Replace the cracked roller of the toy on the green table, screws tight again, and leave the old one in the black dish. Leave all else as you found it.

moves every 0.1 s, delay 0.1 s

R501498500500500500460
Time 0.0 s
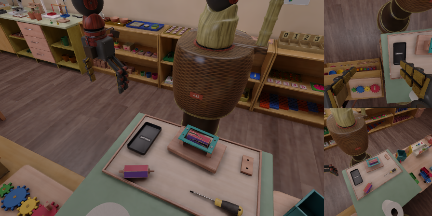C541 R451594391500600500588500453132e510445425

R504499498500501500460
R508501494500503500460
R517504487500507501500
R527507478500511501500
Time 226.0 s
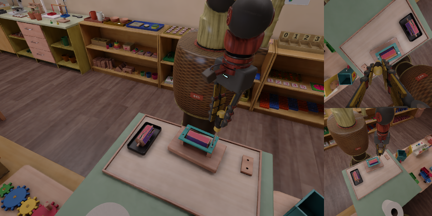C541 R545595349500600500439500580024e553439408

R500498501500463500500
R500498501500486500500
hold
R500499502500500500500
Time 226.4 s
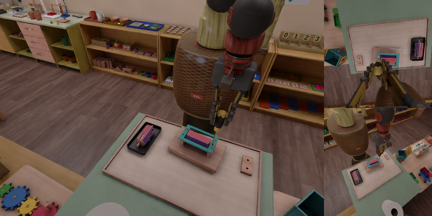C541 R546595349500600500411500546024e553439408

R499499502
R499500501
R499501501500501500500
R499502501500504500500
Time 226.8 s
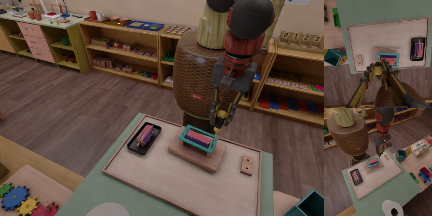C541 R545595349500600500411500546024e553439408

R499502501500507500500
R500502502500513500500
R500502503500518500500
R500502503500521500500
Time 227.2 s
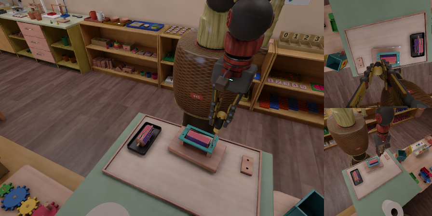C541 R545596348500600500419500558024e553440407

R499501503500523499500
R499501503500527499500
R499501503500533500500
R500501503501544500500
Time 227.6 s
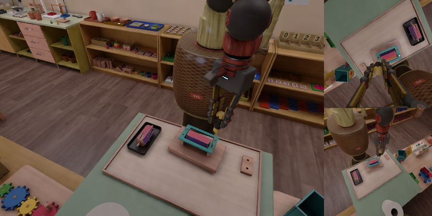C541 R545596349500600499444501583024e553440407

R500501503501553499500
R500501503500558499500
R500501503500560499500
R500501503500560499500
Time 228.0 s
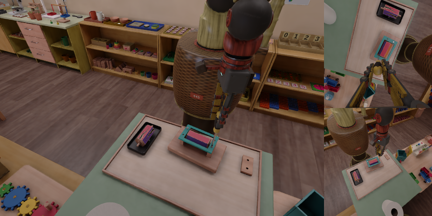C541 R545596349499600499517501599024e553439407

R500501503500560499500
R500501503500560499500
R501501503499561499500
R501501502499561499500
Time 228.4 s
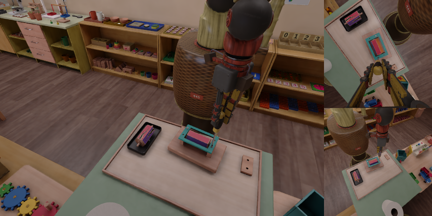C541 R545596350499600500586501551024e553440407

R501501502499560499500
R501501501499560499500
R501501501499560499500
R501501501499560499500
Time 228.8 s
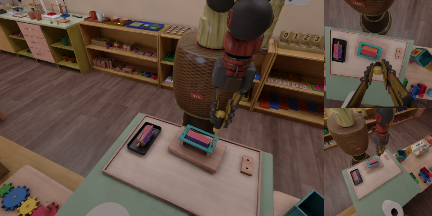C541 R545596350499600501594501467024e553439407

R501501501499560499500
R501501501499560500500
R501501501499560500500
R500501501499560500500
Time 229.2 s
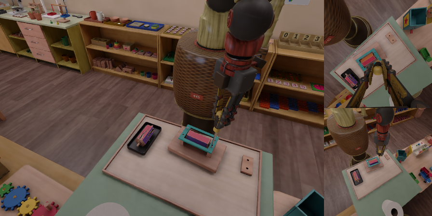C541 R546596350500600501537501407024e553440407

R500501501499560500500
R500501501499561500500
R500501501499557500500
R499501501499536500500
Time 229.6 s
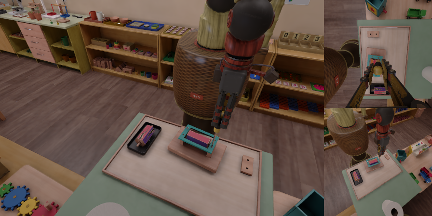C541 R546596349500600500453500412024e553440407

R499501501500514500500
hold
hold
R500498502
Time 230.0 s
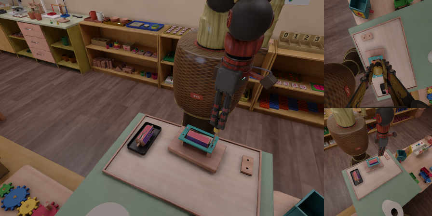C541 R546596349501600500435501424024e553440407

R500494502499496501500
R500494502499475500500
R499496502500453500500
R499498502500441500500
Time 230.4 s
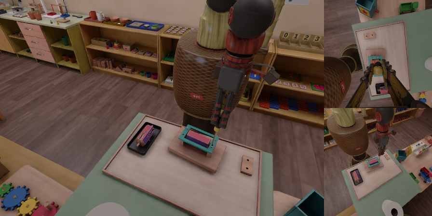C541 R546595349500600499455500411024e553439408

R499498502500438500500
R499498502500438500500
R499498502500439500500
R499498502500439500500
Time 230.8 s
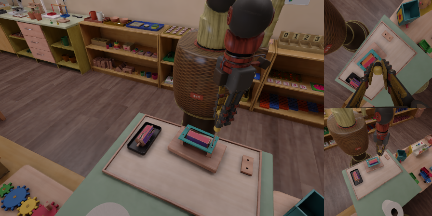C541 R546595350500600500541500409024e553439408

R498498502500438500500
R498499501500438500500
R498499501500438500500
R499499501500438501500
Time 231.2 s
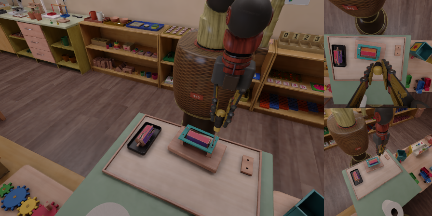C541 R545595350500600500597500474024e553439408

R499498501499438500500
R499498501500438500500
R499498500500438500500
R499498500500438500500
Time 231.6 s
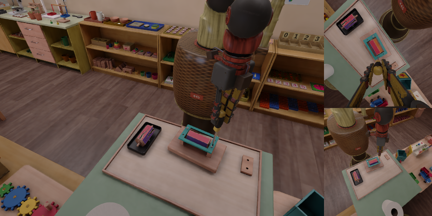C541 R545595350500600500580500560024e553439408

R499499500500438500500
R500499500499438500500
R500498500499438500500
R500498501500438500500
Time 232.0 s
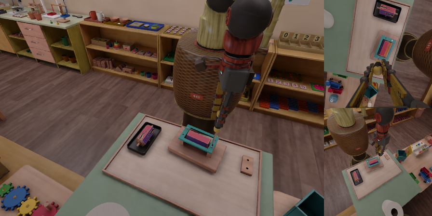C541 R545595349500600500503500600024e553439408

R501498501500438500500
R501499501500438500500
R501499501500442500500
R500499501500463500500
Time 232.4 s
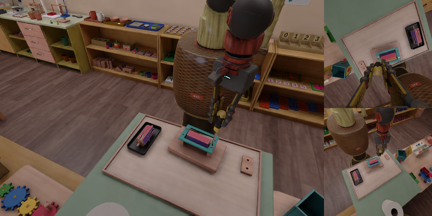C541 R545595349500600500424500565024e553439408

hold
R500499501499498500500
hold
R500498502
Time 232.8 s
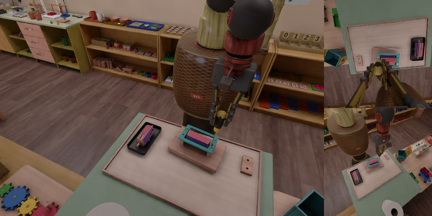C541 R545595349500600500411500546024e553439407

hold
R499499501
R499501500500501500500
R499502500500504500500
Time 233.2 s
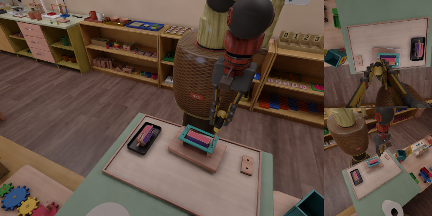C541 R545595349500600499412500547024e553439408

R500502501500507500500
R500501502500513500500
R500501502499518500500
R499501503500521500500
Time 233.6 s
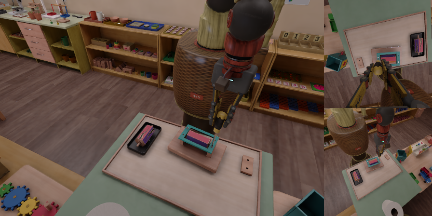C541 R545596348500600500419500559024e553440407

R499500502500522499500
R499500502500527499500
R500500503500533500500
R500500503500544500500
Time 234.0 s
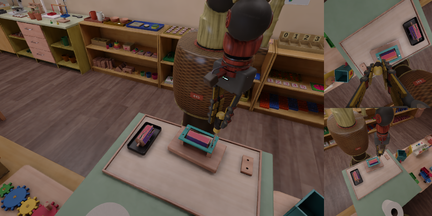C541 R545596349500600500445500583024e553440407

R500500503500553500500
R499500503500558499500
R499500503500560499500
R500500503500560499500
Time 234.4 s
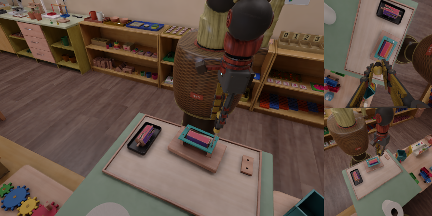C541 R545596349499600500517500598024e553439407

R501500503500560499500
R501500503500560499500
R501500503499560499500
R501501502499560499500
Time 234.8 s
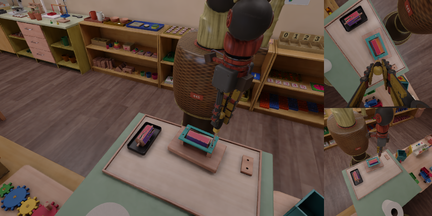C541 R545596350499600500586501551024e553439407

R501501502499560499500
R501501501499560499500
R501501501499560499500
R501501501499560499500
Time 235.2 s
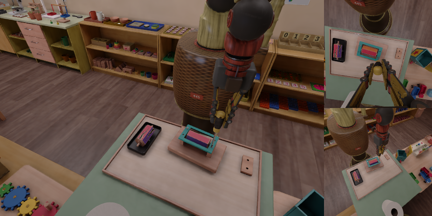C541 R545596350499600501595501468024e553439407

R501501501499560499500
R501501501499560500500
R501501501499560500500
R500501501499560500500
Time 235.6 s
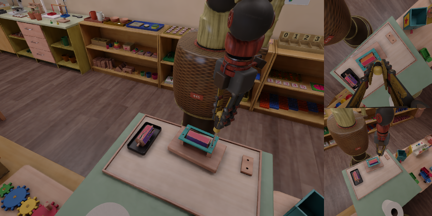C541 R546596350500600501537501407024e553440407

R500501501499560500500
R499501501499561500500
R499501501499557500500
R499501501499536500500
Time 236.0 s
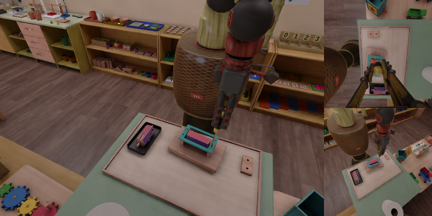C541 R546596349500600500453501412024e553440406

R500501501499514500500
hold
hold
R500497501
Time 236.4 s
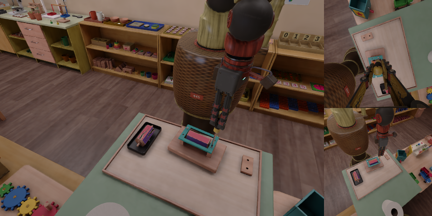C541 R546596349500600500435500424024e553440407

R499494501499496500500
R499493502500475500500
R500496503500452500500
R500498503500441500500
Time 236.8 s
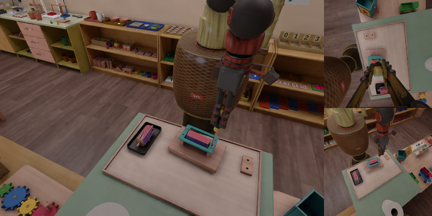C541 R546595349500600500455500411024e553439408

R500498502500439500500
R499498502500438500500
R499498502500438500500
R498499502500438500500
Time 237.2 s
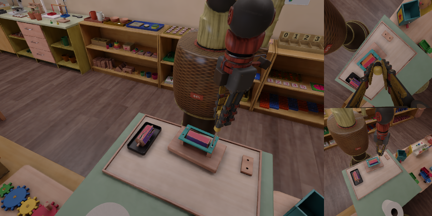C541 R546595350500600500541500409024e553439408

R498499502500438500500
R498499502500438500500
R499498501500439500500
R499498501499439500500
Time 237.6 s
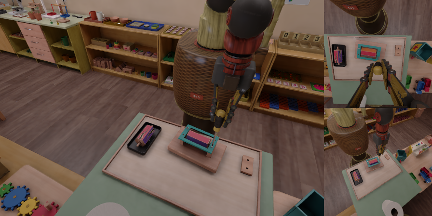C541 R545595350500600500597500475024e553439408

R499498501499438500500
R499498501500438500500
R499498500500438500500
R499499499500438500500
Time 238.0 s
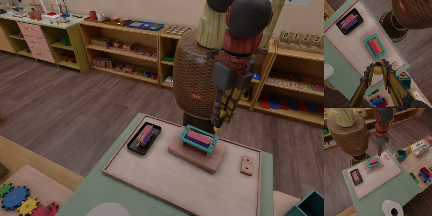C541 R545595350500600500580500560024e553439408

R499499500500438500500
R499498501500438501500
R500498501499438500500
R501498501499438500500
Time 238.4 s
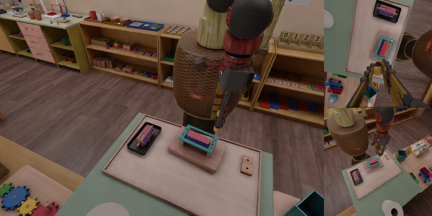C541 R545595349500600500503500600024e553439408

R500499500500438500500
R500499500500438500500
R501499501500442500500
R501499502500463500500
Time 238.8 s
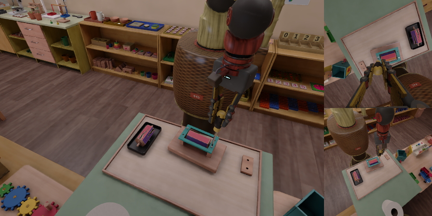C541 R545595349500600500424500565024e553439407

R500499502500486500500
hold
hold
R499499501
R499501500500501500500
